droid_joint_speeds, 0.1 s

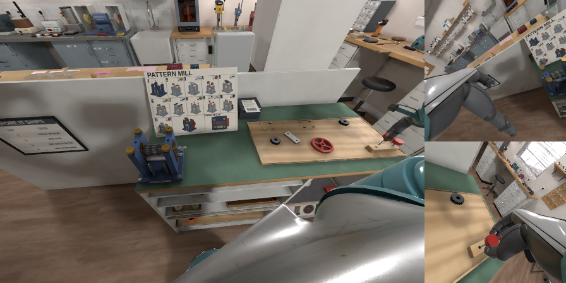R joints 101 113 -107 56 72 -47 39, 118 -877 960, 0 0 -100, 9 -100 0, 26, tips 15 26 124, 23 67 125, 6 67 125. L joints 121 47 -57 109 89 -115 59, 413 230 1322, 0 0 -100, -100 0 0, 96, tips 15 12 123, 21 -106 124, 4 -106 125. Torso joints 325. Base. Head -30 48. Camera 130 -40 1379, 58 -33 -74, -50 -87 0

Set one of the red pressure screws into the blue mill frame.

[-0.43, 0.47, 0.74, 1.36, -0.50, -0.68, 0.83, 0.89, -0.003, 0.010, -0.009, 0.000, 0.000, 0.000, 0.000, 0.000, 0.000, 0.00, 0.00, 0.00, 0.00, 0.00, 0.00, 0.00, 0.00, 0.000, 0.000, 0.000, 0.000, 0.000, 0.000, 0.000, 0.000, 0.000, 0.000, 0.000, 0.000, 0.00, 0.00, 0.00]
